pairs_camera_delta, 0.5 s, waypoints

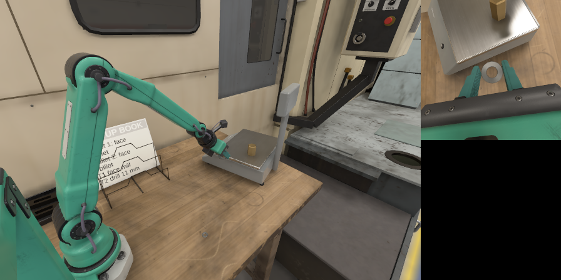R 54 58 824, 46 43 77, 70 35 -62, 40. Camera 613, 0 -87 -49

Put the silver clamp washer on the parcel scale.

position x=+44 y=-44 z=+113 rotation rx=+2.6 ry=-3.0 rz=-4.6 grip=-10
